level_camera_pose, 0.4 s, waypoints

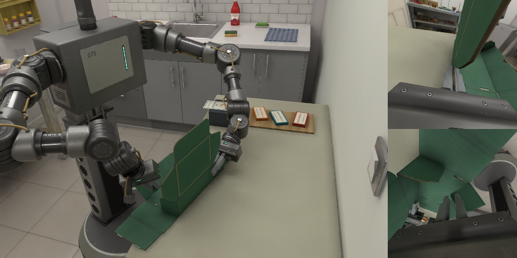R -162 668 731, 28 86 42, -95 32 -4, 14. L 27 688 817, -53 34 -78, -82 1 57, 3. Base. Camera 734, -3 53 85, 100 5 0
R460667433528586542405532496014 L507672454447534422418501557003 B500500500

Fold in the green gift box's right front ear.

R461662427536593495425526439014 L507672454447534422417502556000
